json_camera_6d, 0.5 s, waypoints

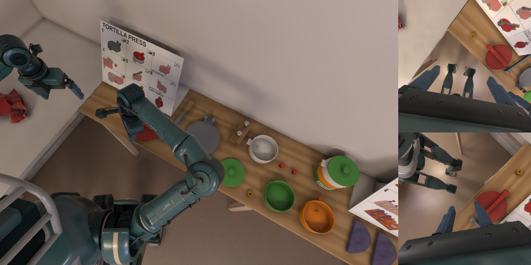R -253 -1 754, -29 48 83, -45 -83 32, 44. L -471 -128 714, -2 37 93, 100 0 2, 110. Base. Camera 923, 2 -37 -93
{"right": {"position": [-0.253, -0.001, 0.754], "rotation": [-0.841, 0.282, -0.462, -0.455, -0.831, 0.320], "gripper": 0.044}, "left": {"position": [-0.471, -0.128, 0.714], "rotation": [-0.012, -0.930, 0.367, 1.000, -0.004, 0.021], "gripper": 0.110}, "base": [0.000, 0.000, 0.000]}

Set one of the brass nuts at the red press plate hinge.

{"right": {"position": [-0.288, -0.017, 0.784], "rotation": [-0.860, -0.312, -0.404, 0.162, -0.917, 0.364], "gripper": 0.044}, "left": {"position": [-0.471, -0.128, 0.714], "rotation": [-0.012, -0.930, 0.367, 1.000, -0.005, 0.021], "gripper": 0.110}, "base": [0.000, 0.000, 0.000]}
